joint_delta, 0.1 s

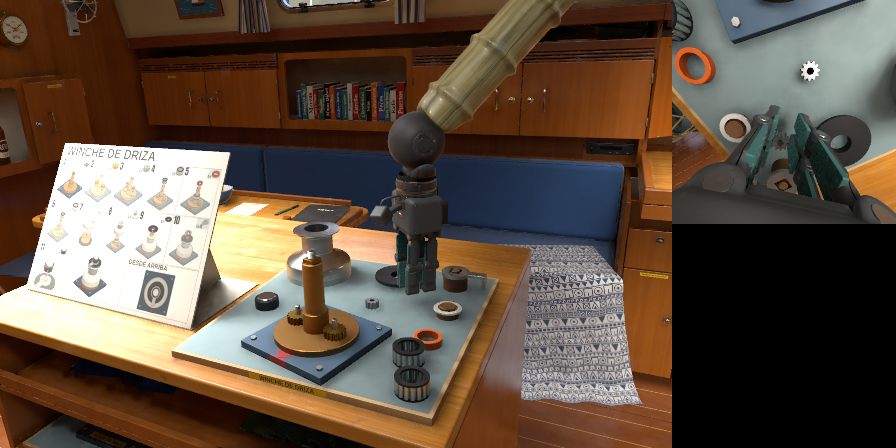R joints 128 28 23 102 -56 -45 -7, 752 -259 56, 0 0 -100, 72 -70 0, 22. Torso joints 667. Base. Camera 446 522 435, 48 -82 -32, -87 -49 -5

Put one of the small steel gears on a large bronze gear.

R483462516447546484547494
